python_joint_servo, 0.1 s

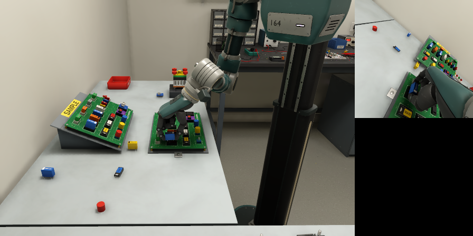R joints -2 12 -25 121 -24 -98 61, 418 -135 43, 0 0 -100, 76 -65 0, 10, tips 14 32 123, 15 69 125, 7 45 63, -10 43 56, -22 42 51. Torso joints 825. Base. Camera 876 420 456, -59 -68 -44, -76 65 1
arm.servo_j([-0.037, 0.209, -0.442, 2.106, -0.421, -1.705, 1.071])
arm.gripper.move(0.010)
arm.move_thumb(0.014, 0.032, 0.123)
arm.move_index(0.015, 0.069, 0.125)
arm.move_middle(0.007, 0.045, 0.063)
arm.move_ring(-0.010, 0.043, 0.056)
arm.move_little(-0.022, 0.042, 0.051)
torso.move(0.825)
base.move(0.000, 0.000, 0.000)

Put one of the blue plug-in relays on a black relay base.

arm.servo_j([-0.045, 0.211, -0.442, 2.088, -0.423, -1.681, 1.082])
arm.gripper.move(0.000)
arm.move_thumb(0.017, 0.051, 0.116)
arm.move_index(0.019, 0.039, 0.115)
arm.move_middle(0.007, 0.046, 0.062)
arm.move_ring(-0.010, 0.044, 0.055)
arm.move_little(-0.022, 0.042, 0.052)
